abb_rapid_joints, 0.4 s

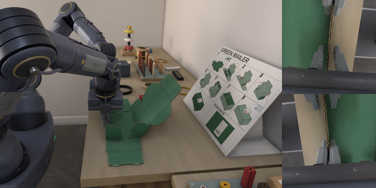R joints 18 34 55 113 -39 56 -32, 379 -42 38, 0 25 -97, 100 -1 0, 3. L joints 20 35 58 113 -41 57 -32, 379 41 39, -1 -26 -97, -100 1 0, 20. Torso joints 392. Base. Camera 372 -760 445, 16 91 -39, 99 -16 4
T_ROB_R: MoveAbsJ [18.5,33.9,55.0,113.0,-39.3,56.3,-32.1], vmax, fine, tool0;
T_ROB_R: g_MoveTo 2.7;
T_ROB_L: MoveAbsJ [20.5,35.3,57.9,112.9,-40.7,57.4,-31.7], vmax, fine, tool0;
T_ROB_L: g_MoveTo 19.7;
Set_torso [392.4];
Set_base [0.0,0.0,0.0];

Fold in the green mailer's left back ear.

T_ROB_R: MoveAbsJ [18.5,34.4,54.4,113.4,-40.0,55.5,-31.9], vmax, fine, tool0;
T_ROB_R: g_MoveTo 0.0;
T_ROB_L: MoveAbsJ [23.0,32.7,60.4,111.6,-37.6,60.2,-34.7], vmax, fine, tool0;
T_ROB_L: g_MoveTo 59.7;
Set_base [-0.1,0.1,0.0];
